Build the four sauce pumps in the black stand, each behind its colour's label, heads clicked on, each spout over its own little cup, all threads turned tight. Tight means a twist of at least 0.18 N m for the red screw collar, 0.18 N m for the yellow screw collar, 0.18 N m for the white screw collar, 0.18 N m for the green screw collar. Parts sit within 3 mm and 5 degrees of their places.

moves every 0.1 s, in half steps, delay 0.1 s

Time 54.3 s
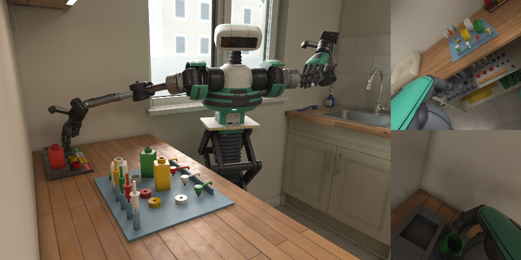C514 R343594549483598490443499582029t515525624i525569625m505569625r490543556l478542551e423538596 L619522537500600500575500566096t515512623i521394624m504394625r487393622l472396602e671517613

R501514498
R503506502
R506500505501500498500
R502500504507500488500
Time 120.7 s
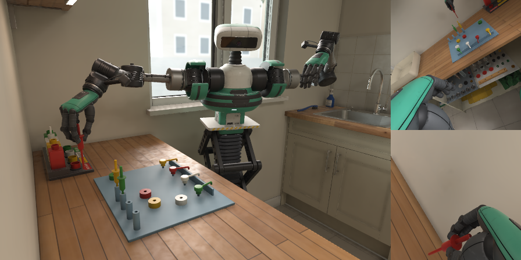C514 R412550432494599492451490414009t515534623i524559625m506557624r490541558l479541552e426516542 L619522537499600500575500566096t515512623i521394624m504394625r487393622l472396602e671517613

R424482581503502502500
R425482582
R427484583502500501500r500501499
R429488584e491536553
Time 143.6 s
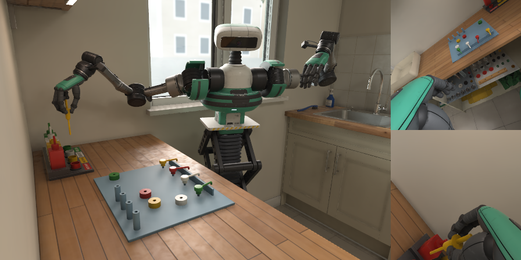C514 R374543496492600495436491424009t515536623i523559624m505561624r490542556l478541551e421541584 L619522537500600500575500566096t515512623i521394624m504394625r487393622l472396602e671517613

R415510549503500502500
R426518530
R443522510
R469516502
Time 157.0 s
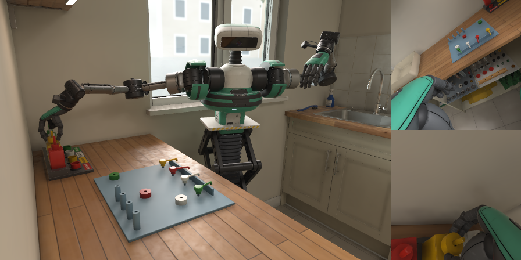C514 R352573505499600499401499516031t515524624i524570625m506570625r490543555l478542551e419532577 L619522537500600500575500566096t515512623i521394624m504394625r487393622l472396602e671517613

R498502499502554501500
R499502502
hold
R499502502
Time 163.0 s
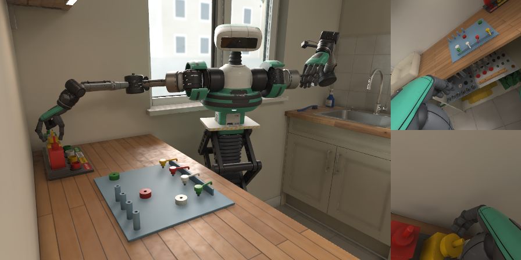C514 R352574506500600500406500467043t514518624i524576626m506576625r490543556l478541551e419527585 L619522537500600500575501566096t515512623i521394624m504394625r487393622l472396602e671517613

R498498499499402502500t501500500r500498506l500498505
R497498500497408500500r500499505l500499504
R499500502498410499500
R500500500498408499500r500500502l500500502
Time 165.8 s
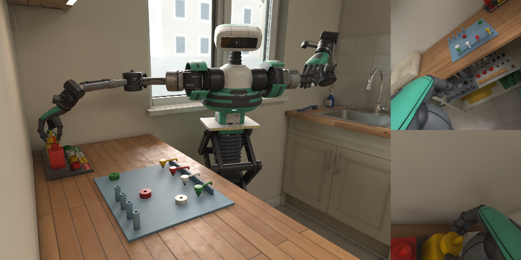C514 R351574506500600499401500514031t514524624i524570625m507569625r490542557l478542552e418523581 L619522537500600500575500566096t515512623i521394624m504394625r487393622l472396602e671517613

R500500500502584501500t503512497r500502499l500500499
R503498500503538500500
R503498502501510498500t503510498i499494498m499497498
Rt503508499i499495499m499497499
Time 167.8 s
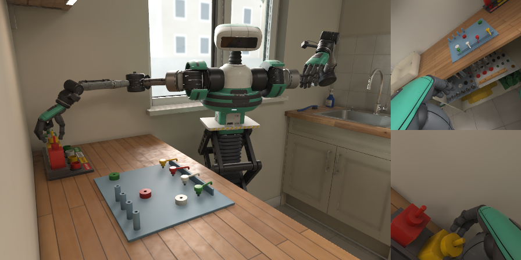C514 R352574505499600501426500433042t515519624i524576625m506575625r490543557l478541551e420526590 L619522536499600500575500566096t515512623i521394624m504394625r487393622l472396602e671517613

R497500500497410500500m501501500r500498504l501499503
R498500499500408500500r500500506l501499506
R500500500500416500500
R501498498499448502500
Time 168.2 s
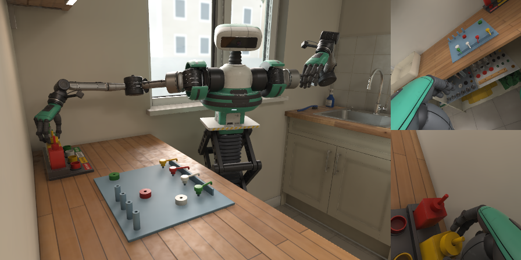C514 R351574506499600500484500401043t515518624i524576625m506576625r490540563l479539557e419529583 L619522537500600500575501566096t515512623i521394624m504394625r487393622l472396602e671517613

Rr500500502
R502498501500498500500
R500500503
hold
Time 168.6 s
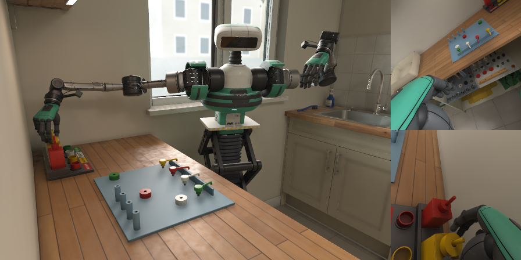C514 R352573506499600499499499400043t515518624i524576625m507576625r490540566l479539559e418529576 L619522537500600500575500566096t515512623i521394624m504394625r487393622l472396602e671517613

hold
R500500500500498500500t500503500i500496500m500497500
R500498500t500508500i500491500m500492500
R500498500500500500500t500502500i500499500m499500500
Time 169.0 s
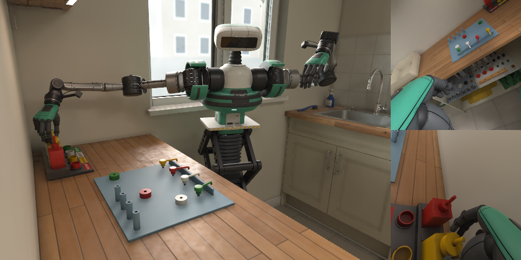C514 R351574506499600499500499400040t515519624i524574625m507574625r490540566l479539559e418529575 L619522536500600500575500566096t515512623i521394624m504394625r487393622l472396602e671517613

R500500500500506500500t500506499i499497499m500498499r500500499l500500499
R500500500500518500500t501510498i499496499m500497499r500500497l500500497
R500500500500532500500t501513498i499493499m500494499l501500497
R500500500500556500500r500500497
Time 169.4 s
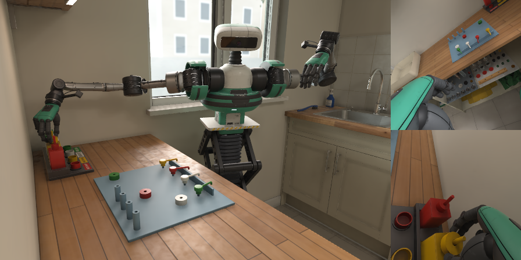C514 R351574505499600500491500400032t515524624i524571625m506571624r490540564l479539557e419529577 L619522536500600500575500566096t515512623i521394624m504394625r487393622l472396602e671517613

R499498502500578500500i499493499m500495499r500500497l501501497
R500498500497588500500t502512498e509482556
R501500498497588500500r500500497l500500498
R501500498498588499500r500500497l500500498e501482508
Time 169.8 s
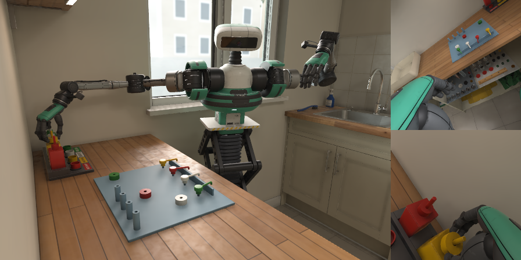C514 R352574506499600500438499421031t514524624i524571626m506570625r490540561l479540554e420527589 L619522537500600500575500566096t515512623i521394624m504394625r487393622l472396602e671517613

R500500497498592499500
R500500497499598502500r500501497l500501498
R498500499500604500500
R498500499498608499500e492496420
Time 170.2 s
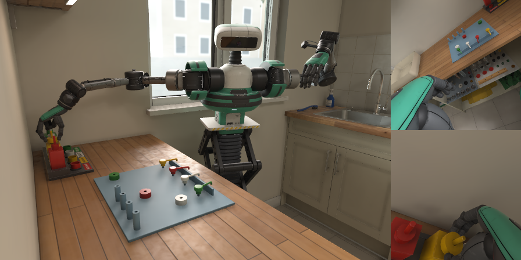C514 R352574506499600499402499479031t514525624i524571626m506570625r490541557l479540552e419522587 L619522537500600500575500566096t515512623i521394624m504394625r487393622l472396602e671517613

R498500499500610500500
R500500500500604500500r499501499l500501499
R503500500501568498500
R503500500503528500500
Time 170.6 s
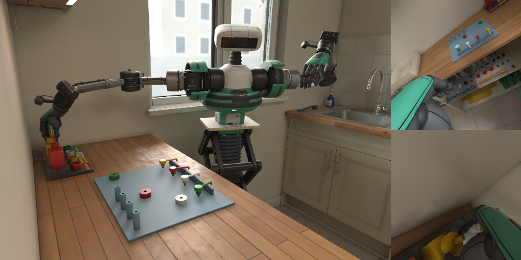C514 R351574505499600498414500552031t514525624i524571626m506570625r490542556l478541551e418522569 L619522536500600500575500566096t515512623i521394624m504394625r487393622l472396602e671517613

hold
R500500503
hold
hold
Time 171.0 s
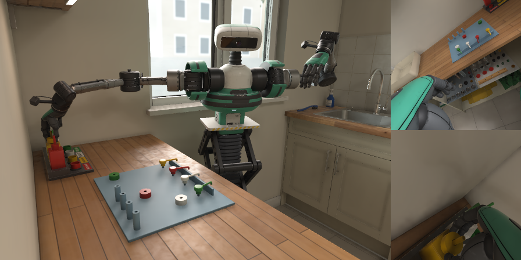C514 R352574506499600500418499557031t514525624i524571626m506570625r490542556l478541551e419522564 L619522537500600500575500566096t515512623i521394624m504394625r487393622l472396602e671517613

Rt502506499i500496499m500497499r500501500
Rt500501500i500499500m500499500r500500499
Rt500499500i500501500m500501500r500499500
R500500500500494500500t500499500i500502500m500502500r500499500
R500500500500454500500t500499500i500503500m500503500
R499498502501408498500t500498500i500503500m500503500r500501500e493506594
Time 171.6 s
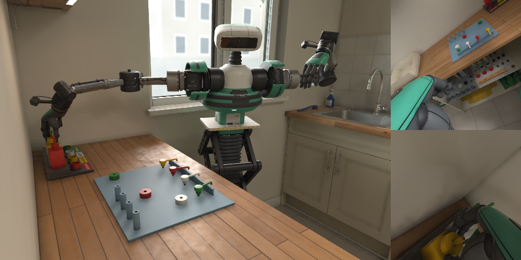C514 R352574505499600500417499555034t514522624i524572626m506571625r490541556l478541551e419522565 L619522537500600500575500566096t515512623i521394624m504394625r487393622l472396602e671517613

R499498504501388498500t500496500i500504500m500504500r500500503l500499503
R500498503500384500500i500502500m500502500r500499503
R502500501500392500500r500499507l501498506
R500498500499402502500t501499500l501499503
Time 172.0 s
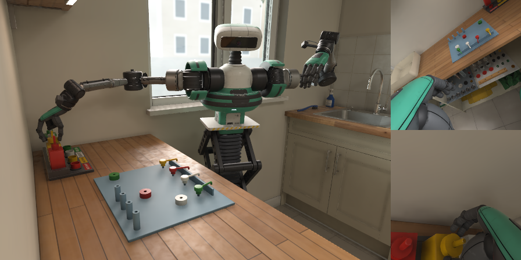C514 R351574506500600501401500483042t514519625i524576626m506575625r490541558l478540553e419523584 L619522537500600500575500566096t515512623i521394624m504394625r487393622l472396602e671517613

R500500500499406502500r500499503
R499500502498408499500r500500502l500500502
R499500502498410499500r500500502
R500500500500410500500r500500502
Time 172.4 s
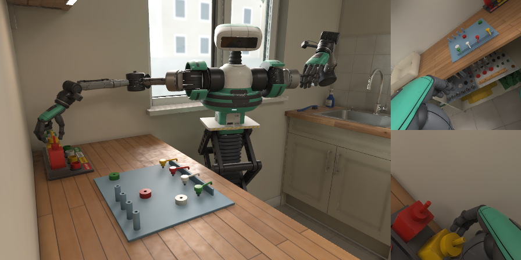C514 R352574506499600501436500423043t515518625i524576626m506575625r490540563l479539556e420525590 L619522536499600500575500566096t515512623i521394624m504394625r487393622l472396602e671517613

R500500497500408500500r500500502l500500502
R500498497500424500500
R501498498500460500500
R502500501500488500500
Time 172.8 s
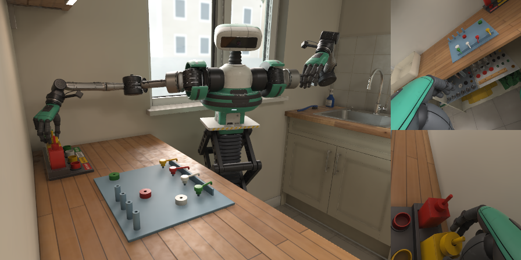C514 R351574505499600500494500400043t515518625i524576626m506575625r490540566l478539559e418528577 L619522537500600500575500566096t515512623i521394624m504394625r487393622l472396602e671517613

hold
hold
Rt500505500i500494500m500495500
R498500499500500500500m500490500
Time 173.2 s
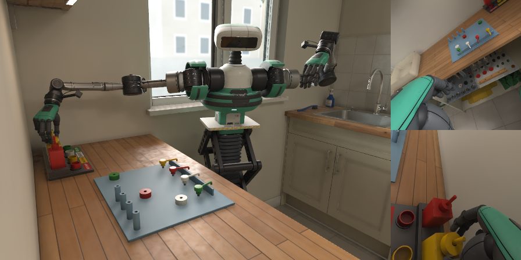C514 R352574506499600500500500400043t515518625i524576626m506575625r490540566l478539559e418528575 L619522537500600500575500566096t515512623i521394624m504394625r487393622l472396602e671517613

Rt500505500i500494500m500495500
R500498500500506500500t500505500i500494500m500495500
R502498501500518500500t500505499i499497499m500500499r500500499
R500500503500532500500t501509498i499496499m500497499r500500497l501500498
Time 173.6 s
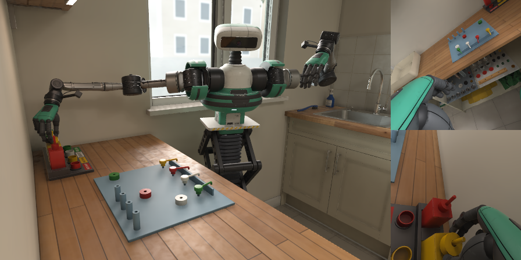C514 R351574505499600500498500400033t515522625i524570626m506569625r490540566l478539559e418528576 L619522536500600500575500566096t515512623i521394624m504394625r487393622l472396602e671517613

R499500502500556500500t501510498
R500498500499578502500t502510498i499494499m500495499r500500497l501501497e508492568
R500498500497588500500m500494498r500500497
R501498498497588500500t502511497i499492498r500500497l501500498e503476527
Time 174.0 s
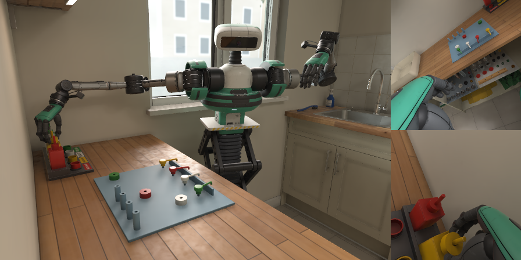C514 R351574506499600501460500409031t515523624i524570626m507569625r490540563l479539557e419528587 L619522537500600500575500566096t515512623i521394624m504394625r487393622l472396602e671517613

R501500498498588499500t502513497m499494498r500500497l500500498
R500500497498594499500m499494498r500500497l500500498e498482486
R500498497498598499500t502514497l500500498
R500498497499604502500r500501497l500501498
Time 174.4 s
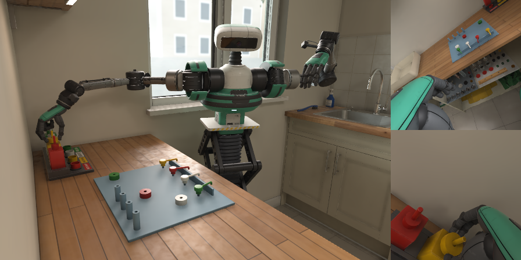C514 R352574506500600500411500453031t515523624i524569625m506568625r490540560l479540554e420523589 L619522537500600500575500566096t515512623i521394624m504394625r487393622l472396602e671517613

R500500500500608500500l500501498
R500500500500610500500
R501502498500606500500
R501500498501570498500r499501499l500501499
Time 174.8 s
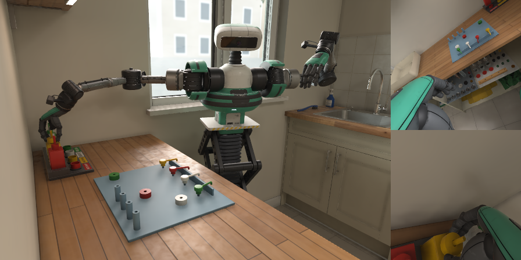C514 R351574506499600499404500530030t514523624i524569625m506568625r490541557l478541552e418521574 L619522537500600500575500566096t515512623i521394624m504394625r487393622l472396602e671517613

R503500500501528498500
Rt503511498i499494499m500495499r500502499
Rt503509499m500496499
hold
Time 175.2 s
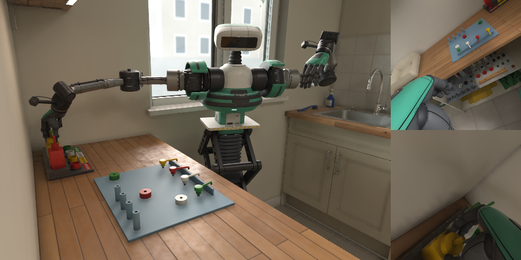C514 R351574505499600499418500558031t514523624i524569626m506568625r490542556l478542551e419521564 L619522536500600500575500566096t515512623i521394624m504394625r487393622l472396602e671517613

Rt502510498
Rt501506499i499497499m500498499
Rt500501500i500499500m500499500
Rt500499500i500501500m500501500
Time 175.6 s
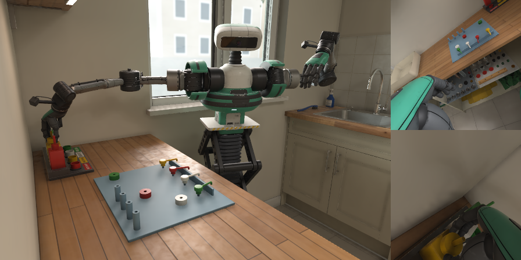C514 R352574505499600499418500558032t515522625i524570626m506569625r490543556l478542551e419521564 L619522536500600500575500566096t515512623i521394624m504394625r487393622l472396602e671517613

R499498502500502500500t500499500i500502500m500502500
R500498500500484500500t500498500i500502500m500503500
R498498499502444501500t500498500i500503500m500503500e494504562
R499498502502414501500t500496500i500505500m500505500r500499502l500499501
R500498503500404500500t500498500r500498506l500500503
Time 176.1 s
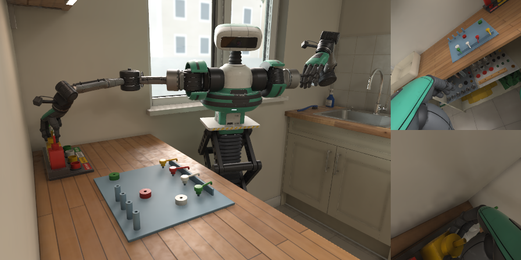C514 R351574505499600500409499542037t515520625i524572626m506572625r490543556l478542551e418521569 L619522536500600500575500566096t515512623i521394624m504394625r487393622l472396602e671517613

R500498503500402500500r500499505l500499504
R500500500500402500500r500499503l501498506
R500500500500404500500r500500502e510516554
R500500500500408500500r500500502
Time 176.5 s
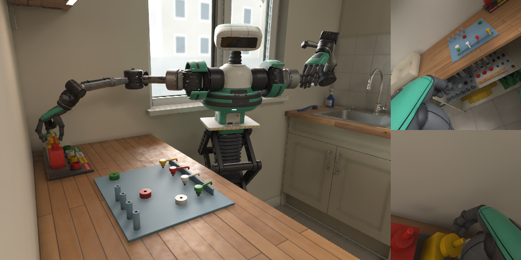C514 R352574506499600500404499471043t515518625i524576626m506576625r490541561l478540556e419521586 L619522537500600500575500566096t515512623i521394624m504394625r487393622l472396602e671517613

R499500502500410500500r500500502l500500502
R499500502498412499500r500500502
R499500502498418499500r500500502
R498498499497448500500
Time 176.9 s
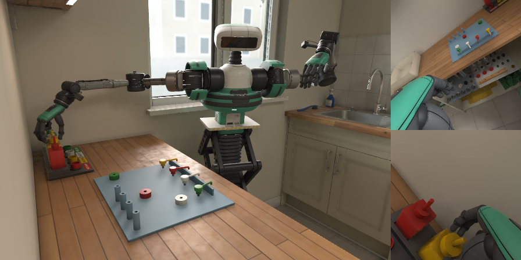C514 R352574506499600501443500418043t515518625i524576626m506576625r490541564l478539559e420526590 L619522537499600500575500566096t515512623i521394624m504394625r487393622l472396602e671517613

R500498497497480500500r500499502
R500500500500496500500
hold
Rt500503500i500496500m500498500
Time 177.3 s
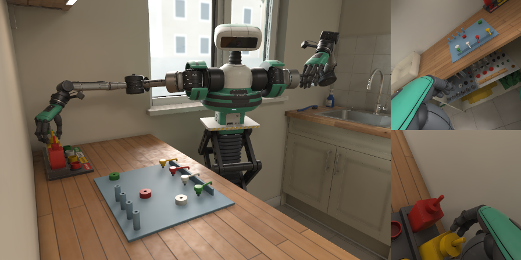C514 R351574505499600499464499407043t515518625i524576626m506576625r490540566l478539559e419528586 L619522536500600500575500566096t515512623i521394624m504394625r487393622l472396602e671517613

Rt500506500i500494500m500492500
Ri500493500m501490500
Rt500505500i500493500m501495500
R502498501500504500500t501503499i499498499m500500499
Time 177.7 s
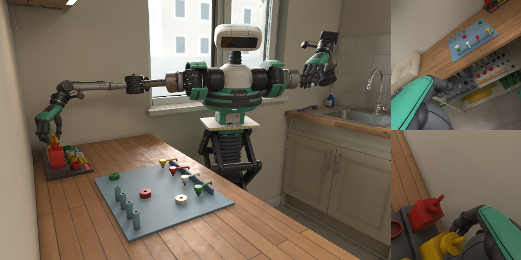C514 R351574505499600499464499407034t515522625i524571626m506570625r490540566l478539559e419528586 L619522537500600500575500566096t515512623i521394624m504394625r487393622l472396602e671517613

R502498501500518500500t501509498i499497499m500499499r500500499l500500499
R500500500500532500500t501513497i499495498m499496498r500500497l501500497e501494516
R500500500500556500500t501510498i499495499m500496499
R500498500500578500500r500500497
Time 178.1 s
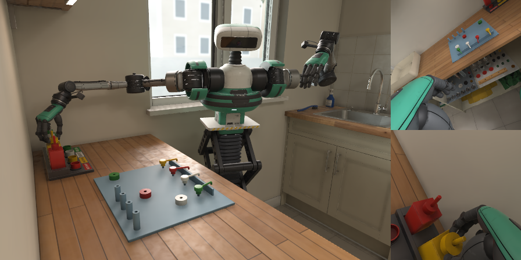C514 R352574506499600500453499412032t514523624i524570625m506570625r490540565l479539558e420527589 L619522537500600500575500566096t515512623i521394624m504394625r487393622l472396602e671517613

R500498500497588500500r500500497l500500498e497472500
R501498498497590500500t502510498i499494499m500495499l500500498
R501500498500590500500t502512498i499493499r500500497l500501498
R500500497500590500500m499494498r500500497l500501498
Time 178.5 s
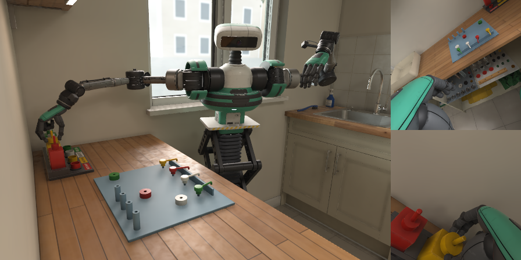C514 R352574506499600499410499456032t514523624i524570626m506570625r491540561l479540555e419521589 L619522537500600500575500566096t515512623i521394624m504394625r487393622l472396602e671517614

R498500499500590500500l500501498
R501500498500584500500r499501498l500501498e496506430
R501500498500554500500l500501498
R500500500
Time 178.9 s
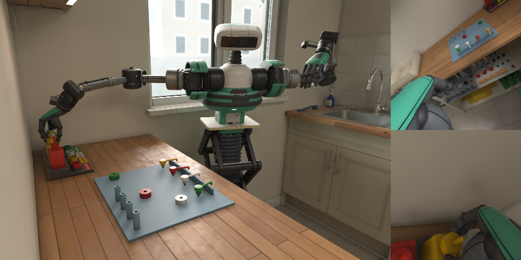C514 R351574506499600499402499519031t514523624i524569626m506569625r490540558l479541553e418520577 L619522536500600500575500566096t515512623i521394624m504394625r487393622l472396602e671517613

Rt502513497r500501499
hold
hold
Rt502509498i500495499m500496499r500501499
